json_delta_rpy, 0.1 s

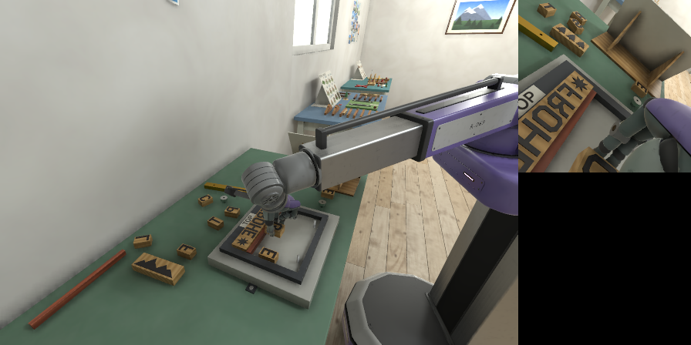R 642 229 94, 0 -1 -100, -32 -95 1, 26, tips 15 23 122, 24 64 123, 6 64 123, -8 28 64, -17 31 57. Base. Camera 609 738 536, 13 -87 -48, -99 -15 -1

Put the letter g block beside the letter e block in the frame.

{"arm": {"position": {"x": -0.3, "y": -0.2, "z": 0.3}, "grip": 0.12}}
